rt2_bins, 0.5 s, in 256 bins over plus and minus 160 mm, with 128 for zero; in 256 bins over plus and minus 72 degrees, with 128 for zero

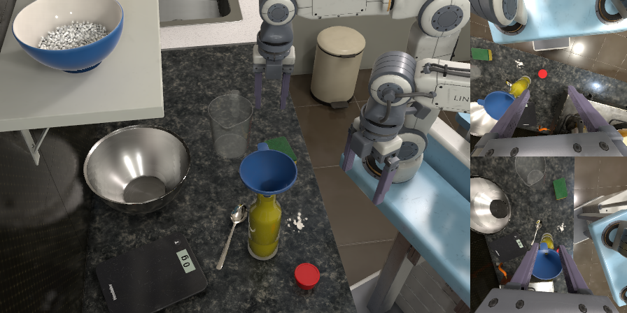R 538 -336 417, 0 -1 -100, -86 52 0, 42. L 504 -64 419, 0 0 -100, 0 100 0, 80. Camera 997 338 1143, -32 -59 -74, -88 48 0

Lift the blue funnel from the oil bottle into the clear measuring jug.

0 142 140 90 128 128 138 121 128 128 128 128 128 128 0
